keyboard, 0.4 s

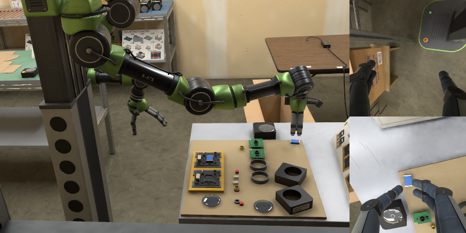R 399 766 1357, 0 100 0, -25 0 -97, 19, tips 0 -19 145, 12 17 147, -12 18 147. L -170 876 1646, 33 94 -4, -94 34 11, 126, tips 0 75 145, 12 -74 147, -12 -74 147. Base. Camera 1762, -3 45 89, 100 6 0

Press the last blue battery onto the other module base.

R> d1 f5
